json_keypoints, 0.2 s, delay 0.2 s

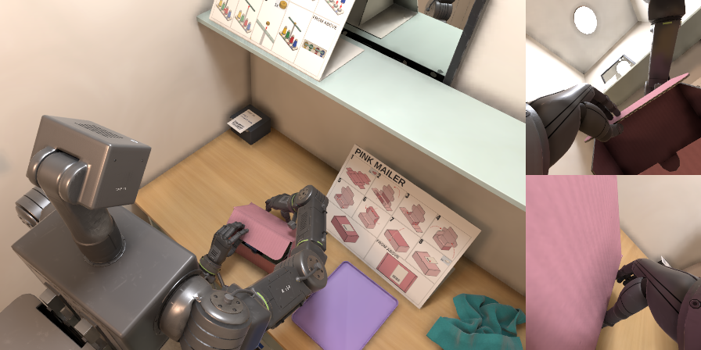R 567 -17 916, 0 5 -100, 9 100 5, 69, tips 7 1 105, 16 82 106, 4 82 106, -10 84 102, -23 83 89. L 421 7 996, 98 -19 -6, -6 0 -100, 14, tips 11 -26 104, 18 -50 105, 1 -55 106, -11 -54 104, -24 -47 92. Base. Camera -95 -419 2052, 53 37 -77, 57 -82 0
{"right": {"points": [566.7, -22.6, 1035.4, 563.1, -60.6, 913.3, 570.7, 27.5, 917.8], "thumb": [6.9, 0.8, 105.4], "index": [15.5, 81.6, 105.8], "middle": [3.6, 82.4, 105.6], "ring": [-10.1, 83.8, 102.3], "little": [-23.3, 82.7, 88.6]}, "left": {"points": [303.0, 30.0, 1002.9, 419.5, 7.3, 978.8, 421.6, 7.3, 1012.3], "thumb": [10.8, -26.2, 103.9], "index": [17.7, -49.9, 105.3], "middle": [0.8, -54.7, 105.9], "ring": [-11.3, -53.9, 104.3], "little": [-24.3, -46.8, 92.4]}, "base": [0.0, 0.0, 0.000]}

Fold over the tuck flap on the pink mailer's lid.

{"right": {"points": [565.5, -22.3, 1033.6, 561.8, -61.1, 911.5, 569.4, 28.7, 916.1], "thumb": [12.7, -0.7, 105.3], "index": [17.5, 80.6, 105.8], "middle": [3.7, 82.6, 105.6], "ring": [-10.1, 84.0, 102.3], "little": [-23.5, 83.3, 88.7]}, "left": {"points": [306.2, 30.8, 1012.6, 412.7, 7.7, 952.8, 428.3, 8.0, 1015.3], "thumb": [12.3, -12.9, 104.0], "index": [17.7, -66.1, 105.1], "middle": [2.8, -69.6, 103.9], "ring": [-9.3, -70.8, 99.8], "little": [-22.8, -66.6, 92.0]}}
